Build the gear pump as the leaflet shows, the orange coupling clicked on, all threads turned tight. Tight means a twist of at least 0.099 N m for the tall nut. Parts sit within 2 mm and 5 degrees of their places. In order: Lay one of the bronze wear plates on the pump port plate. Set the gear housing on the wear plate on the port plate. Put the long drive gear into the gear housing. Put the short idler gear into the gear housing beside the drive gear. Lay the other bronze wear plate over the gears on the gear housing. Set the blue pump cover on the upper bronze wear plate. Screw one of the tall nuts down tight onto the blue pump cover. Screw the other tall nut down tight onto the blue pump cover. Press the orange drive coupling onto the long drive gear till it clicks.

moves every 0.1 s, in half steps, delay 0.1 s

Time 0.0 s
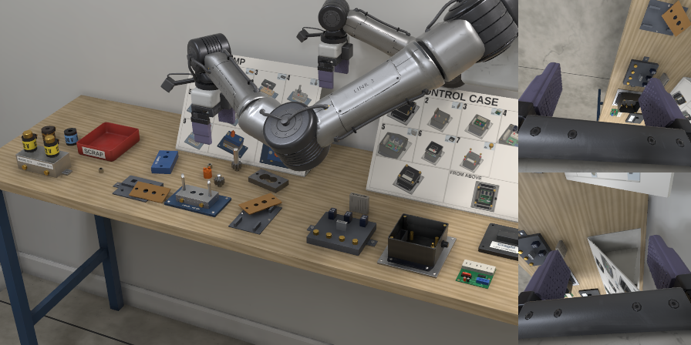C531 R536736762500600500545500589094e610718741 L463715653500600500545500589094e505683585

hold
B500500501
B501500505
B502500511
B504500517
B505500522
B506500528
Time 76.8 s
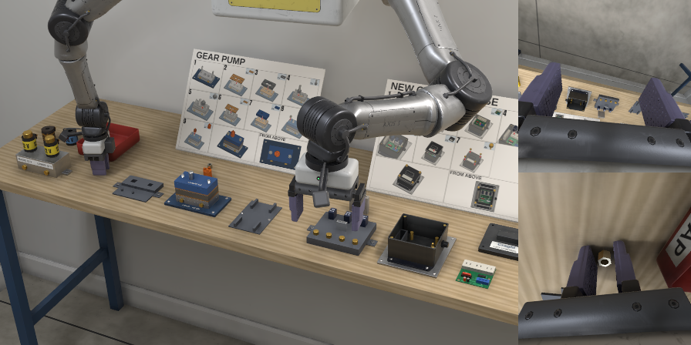C531 R369802766500600500510500600021e373678740 L516702544500600500406500534094e579670595

hold
hold
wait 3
R502482499
R507464495
R526450484500504500500
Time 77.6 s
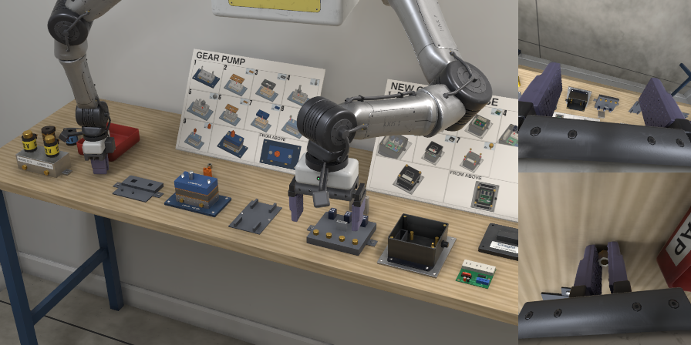C531 R370801766500600500510500600012e372677741 L516702544500600500406500534094e578670595

R552450467499506498500
R576454452499510498500
R592454442500512500500
R603458438500514500500
R605462437500512500500
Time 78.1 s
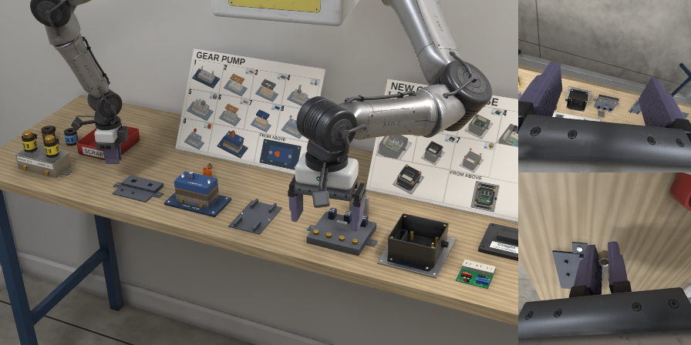C531 R384789757500600500517500599012e365665739 L516702544500600500406500534094e579670595

R605466437499512498500
R607468436499514498500
R607472436500514500500
R608474434500514500500
R609476431500514500500
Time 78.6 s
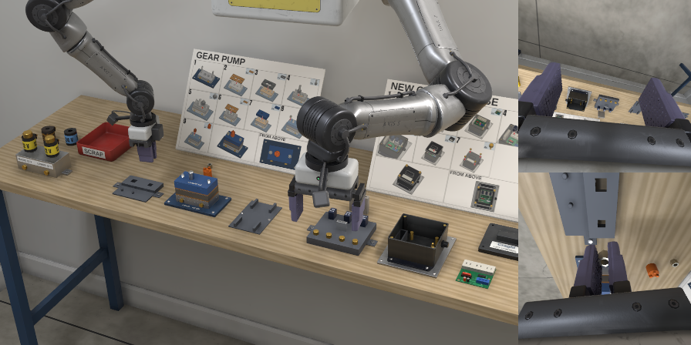C531 R411779741500600500528500596012e364667732 L516702544500600500406500534094e578670595

R608478434500514500500
R609482436498514501500
R606484435497514499500
R597496440499514498500
R582512450500510500500
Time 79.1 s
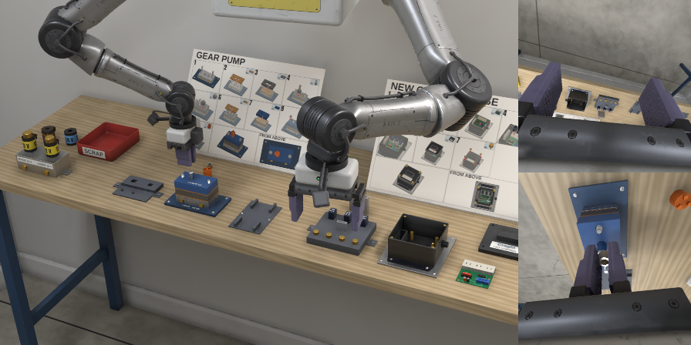C531 R439774723500600499540501592012e372682723 L516702544500600500406500534094e578670595

R552528469500506500500
R521536488
R499530498
hold
hold
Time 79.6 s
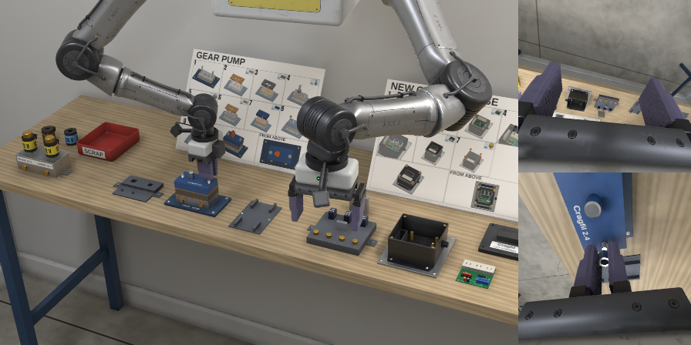C531 R451780716500600499545501589012e380692717 L516702544500600500406500534094e578670595

hold
hold
R500502500
R500506500
R501508502
R501510502
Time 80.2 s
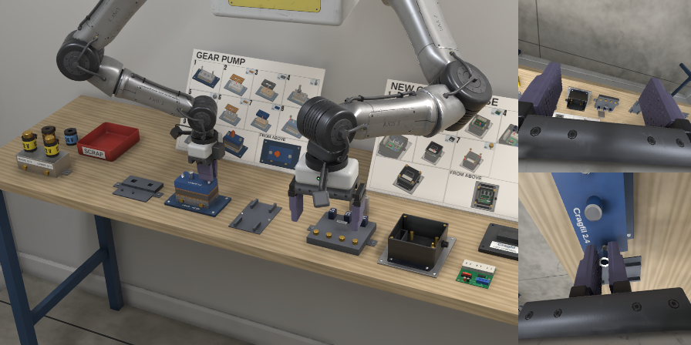C531 R451781716500600499545501590012e380693717 L516702544500600500406500534094e579670595

R500510500
R499512498
R500508500
R500500500
hold
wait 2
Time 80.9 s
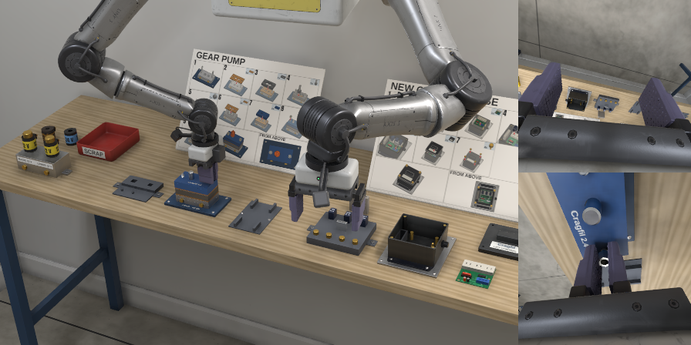C531 R451783716500600499545501590012e381693717 L516702544500600500406500534094e579670595

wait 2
R500500500500548500500
R500500500500598500500
R500502500500622500500
R500502500500622500500
R500502500500622500500
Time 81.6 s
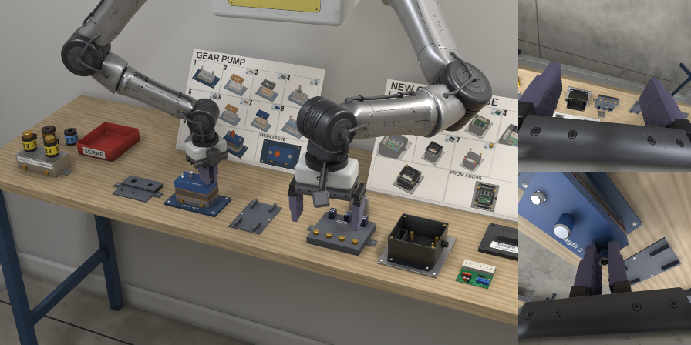C531 R451783716500600499590501544012e382693726 L516702544500600500406500534094e578670595

R500502500502622499500
R500502500502622499500
R502502499500622500500
R502502499500622500500
R502502499500620500500
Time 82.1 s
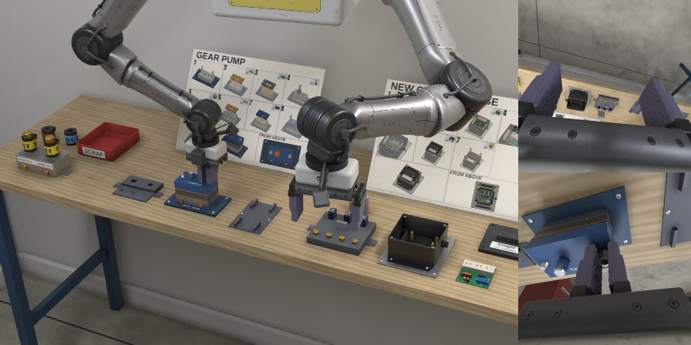C531 R451783716499600500580501440012e387693741 L516702544500600500406500534094e579670595

R502502499500622500500
R502502499499622498500
R501502497499624498500
R501502497500624500500
R501502497500624500500
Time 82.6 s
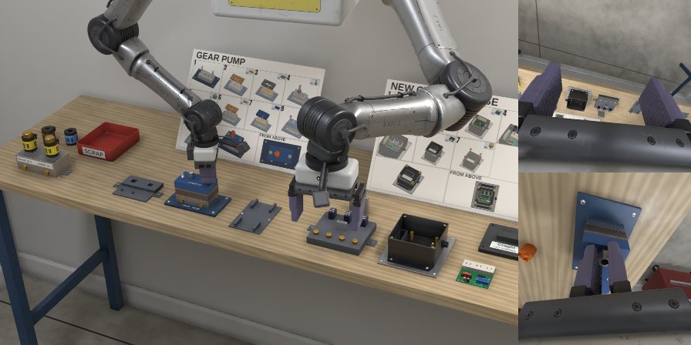C531 R451783716500600500484500401012e394692755 L516702544500600500406500534094e579670595

R499502498499622498500
R499502498500622500500
R499502498500622500500
R499502498500622500500
R499502498500622500500
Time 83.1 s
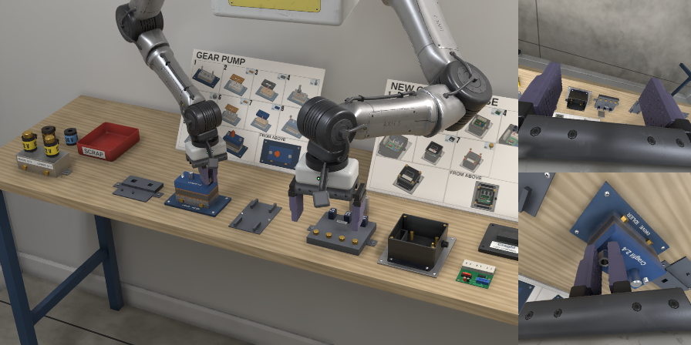C531 R451783716500600500405500468012e409691770 L516702544500600500406500534094e579670595

R499502498500622500500
R499502498500622500500
R497502499500622500500
R497502499500614500510
R497502499500574500508
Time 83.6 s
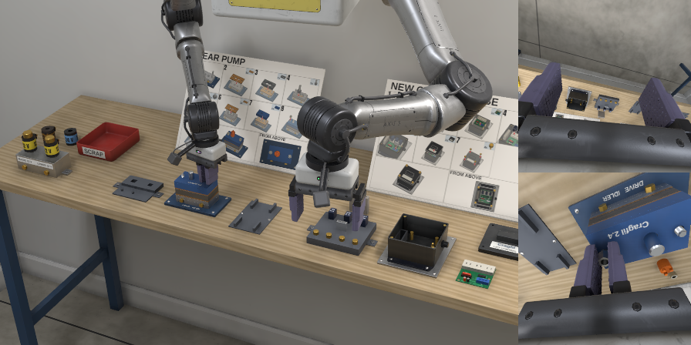C531 R451783716500600500428500569012e437690782 L516702544500600500406500534094e579670595

R497502499500530500500
hold
hold
hold
hold
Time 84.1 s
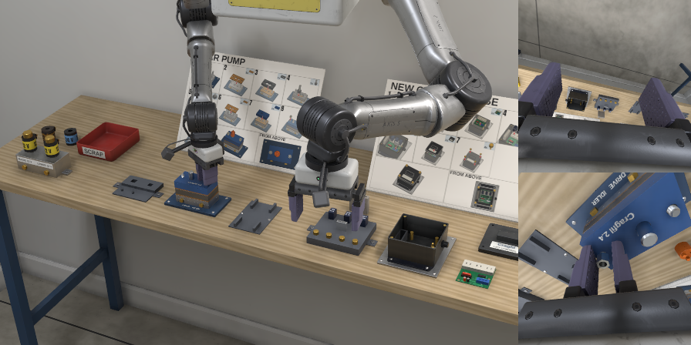C531 R450783716500600500445500584020e448689783 L516702544500600500406500534094e578670595

hold
hold
R502498499500452500500
R502498499500404500500e389504486
R496498499500378500500
R498500501500376500500
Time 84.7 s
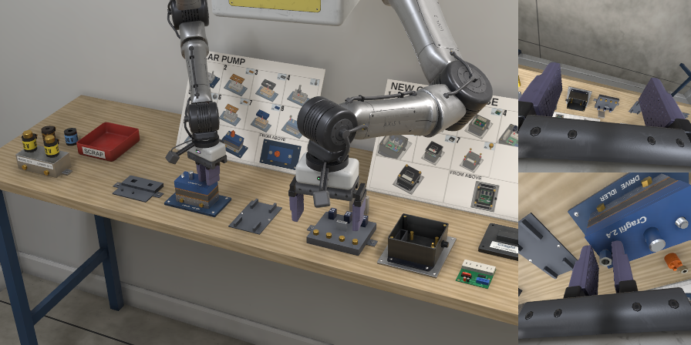C531 R451783716500600500422500562020e438690782 L516702544500600500406500534094e579670595

R502500499500376500500
R500500500500378500500
R500500500500378500500
R500500500500378500500
R500500500500378500500
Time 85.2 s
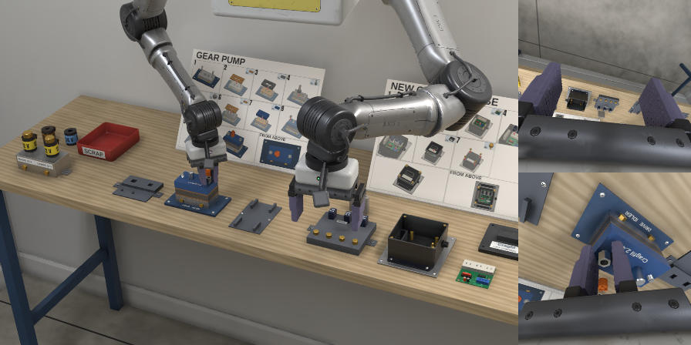C531 R451783716500600500409500458020e410691770 L516702544500600500406500534094e578670595

R500500500500378500500
R500500500502378499500
R500500500502378499500
R499500498500378500500
R500500500500380500500
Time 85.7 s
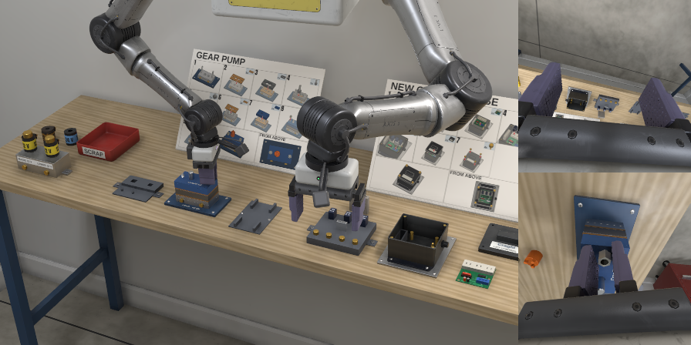C531 R451783716500600500496500400020e394692755 L516702544500600500406500534094e578670595

R500500500500378500500
R500500500500378500500
R500500500500378500500
R502500499500378500500
R502500499502378499500
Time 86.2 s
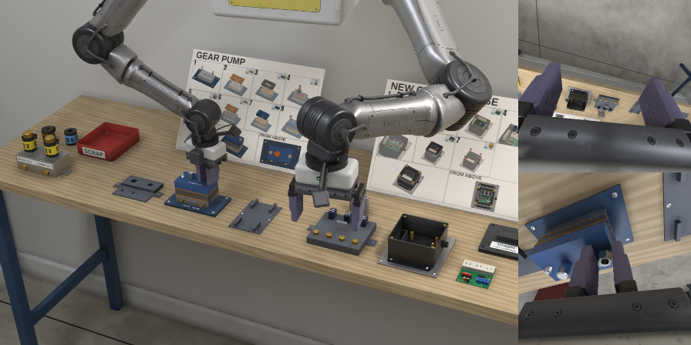C531 R451783716500600499586500450020e386693740 L516702544500600500406500534094e578670595

R502500499502380499500
R500500500500378500500
R500500500500378500500
R500500500500378500500
R499500498500386500480
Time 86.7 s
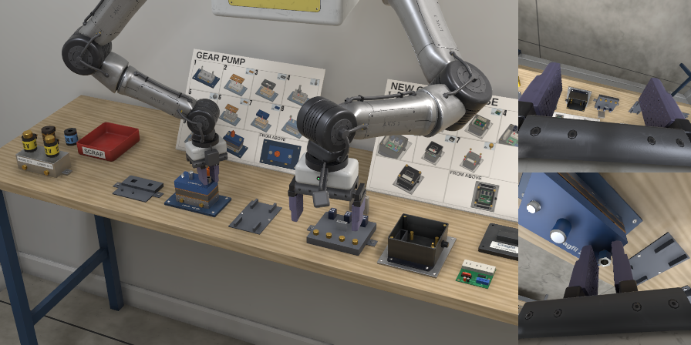C531 R451783716500600500585500553020e382693725 L516702544500600500406500534094e578670595

R500500500500426500500
R500500500502470499500
R501500502
hold
hold
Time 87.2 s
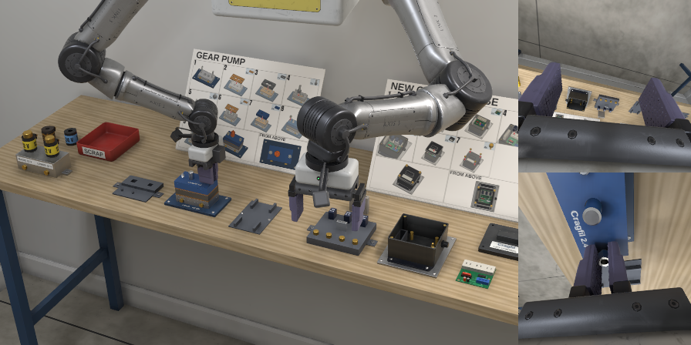C531 R451783716500600500544500590012e381693716 L516702544500600500406500534094e578670595

hold
hold
R500500500500550500500
R500500500500598500500
R500500500500620500500
R500500500500622500500
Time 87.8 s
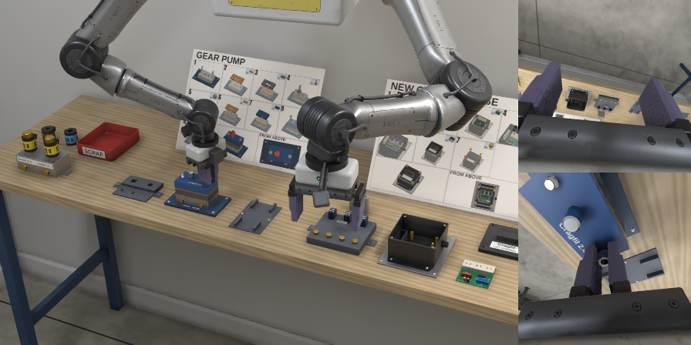C531 R451783716500600500578500562012e382693722 L516702544500600500406500534094e578670595

R500500500500622500500
R500500500500622500500
R500500500500622500500
R500500500500622500500
R500500500500622500500
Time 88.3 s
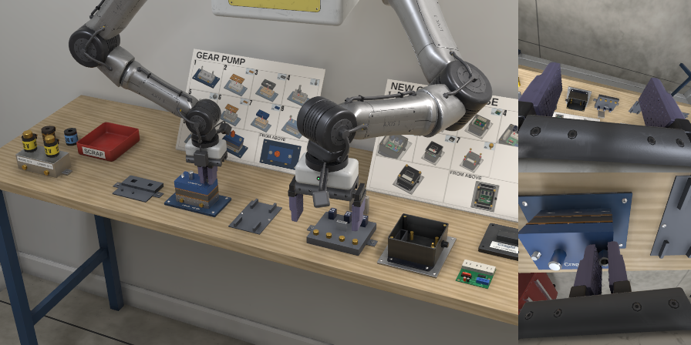C531 R451783716500600500591500459012e385693738 L516702544500600500406500534094e579670595

R500500500500622500500
R500500500499624498500
R500500500499622498500
R500500500500622500500
R500500500500620500500
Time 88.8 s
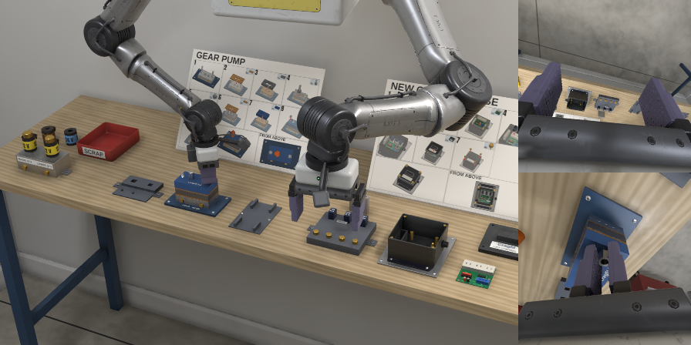C531 R451783716500600500506500400012e393692752 L516702544500600500406500534094e579670595

R502500499500620500500
R499500498500622500500
R499500498499622498500
R499500498499622498500
R499500498500622500500
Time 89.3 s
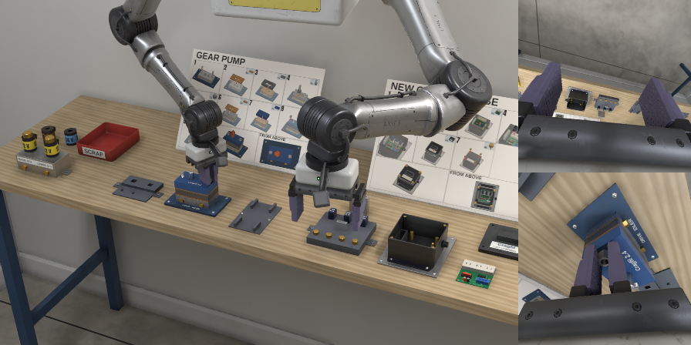C531 R451783716500600500414500448012e406691767 L516702544500600500406500534094e579670595

R499500498500622500500
R499500498500622500500
R499500498500622500500
R499500498500622500500
R499500498500614500510
